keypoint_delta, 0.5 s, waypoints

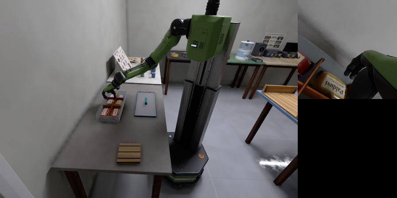R -284 616 992, 1 99 17, -99 0 10, 55, tips 15 10 125, 23 80 125, 6 81 125, -10 43 56. Base. Camera 1433, 2 53 85, 100 -5 0

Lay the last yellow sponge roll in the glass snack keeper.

R515501489520492513508502512t500501500i501509500m500504501r500500500 B500500500
